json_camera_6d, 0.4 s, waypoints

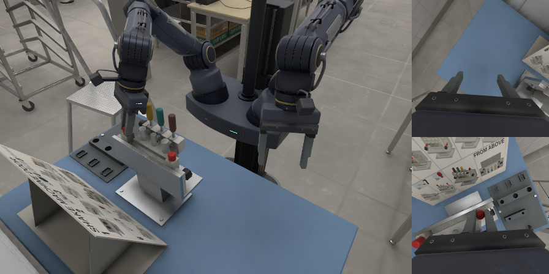R -220 -25 786, -24 83 51, -54 -55 64, 19. L 167 51 617, -4 93 37, -99 -8 8, 80. Base. Camera 710, 0 -75 -66
{"right": {"position": [-0.220, -0.025, 0.786], "rotation": [-0.805, 0.126, -0.580, -0.544, -0.546, 0.637], "gripper": 0.019}, "left": {"position": [0.167, 0.051, 0.617], "rotation": [-0.108, 0.359, -0.927, -0.993, -0.078, 0.085], "gripper": 0.080}, "base": [0.000, 0.000, 0.000]}

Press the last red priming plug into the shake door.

{"right": {"position": [-0.221, -0.022, 0.789], "rotation": [-0.807, 0.146, -0.572, -0.547, -0.552, 0.630], "gripper": 0.000}, "left": {"position": [0.166, 0.052, 0.616], "rotation": [-0.108, 0.359, -0.927, -0.993, -0.078, 0.085], "gripper": 0.080}, "base": [0.000, 0.000, 0.000]}
